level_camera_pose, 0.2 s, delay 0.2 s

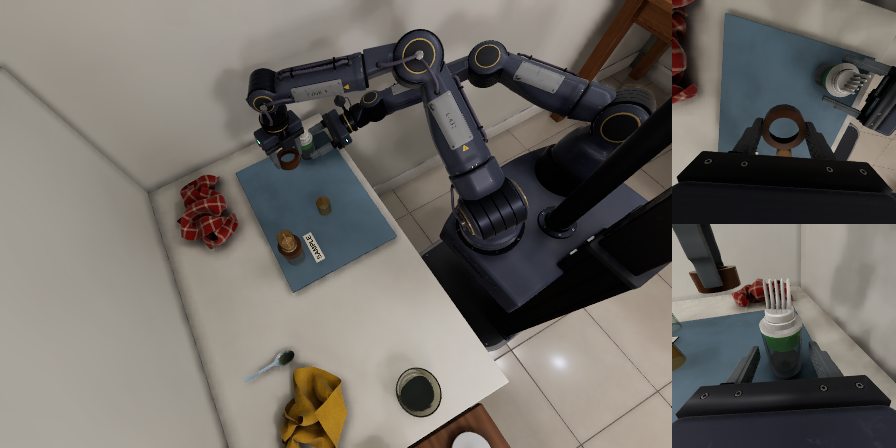R -156 817 668, -89 29 -35, -36 0 93, 70. L -198 723 557, 0 100 -1, 79 1 61, 59. Base. Camera 1667, -8 90 44, 100 9 0
R461704417411529465464500593070 L451681389500600499579501561059 B500500500

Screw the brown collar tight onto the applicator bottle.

R458706416411529465464500593070 L456673410500600499592500539050
